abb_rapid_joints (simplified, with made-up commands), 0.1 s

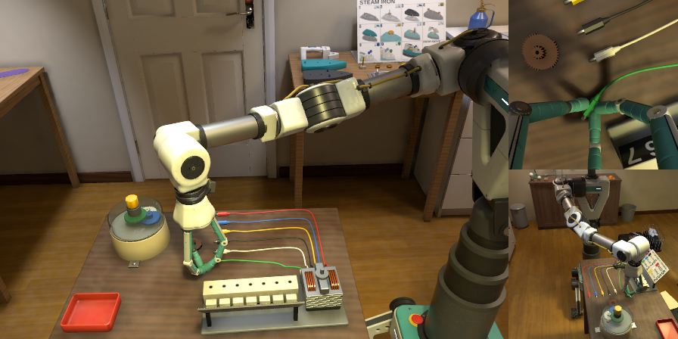R joints 80 -10 -54 32 -131 96 83, 682 127 18, -1 -1 -100, -68 74 0, 4, tips 0 -12 198, 4 5 197, -5 5 197. Torso joints 288. Camera 506 773 719, 6 -83 -56, -100 -5 -4
MoveAbsJ [79.8,-10.0,-53.8,32.2,-131.0,96.4,82.5], v10, fine, tool0;
g_MoveTo 4.3;
Set_thumb [0.0,-12.3,198.1];
Set_index [3.6,5.4,196.6];
Set_middle [-4.6,5.1,196.6];
Set_torso [287.9];

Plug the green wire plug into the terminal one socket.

MoveAbsJ [79.7,-10.0,-54.0,32.3,-130.9,96.3,80.8], v30, fine, tool0;
g_MoveTo 21.4;
Set_thumb [0.0,11.4,188.4];
Set_index [-17.8,-10.7,184.6];
Set_middle [17.0,-10.0,184.6];
